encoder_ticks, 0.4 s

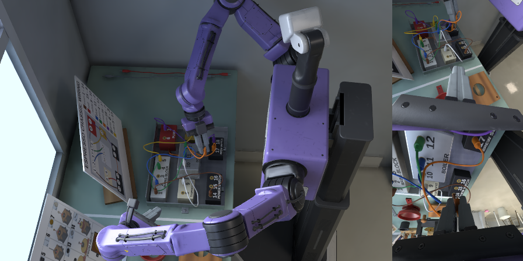R joints 124 31 55 123 -31 -50 -45, 330 0 159, -24 42 -87, -87 -50 0, 10. L joints 148 43 1 93 38 -105 84, 427 291 238, -35 -74 -57, -91 42 0, 0. Torso joints 701. Base. Camera 164 906 1624, 11 -55 -83, -99 -15 -3
3464,2401,2669,3453,1698,1476,1533,10,3736,2539,2064,3107,2476,858,3008,0,701,0,0,2048

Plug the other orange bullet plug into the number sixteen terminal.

3373,2313,2611,3441,1575,1642,1511,0,3736,2540,2064,3108,2476,858,3008,0,701,0,0,2048
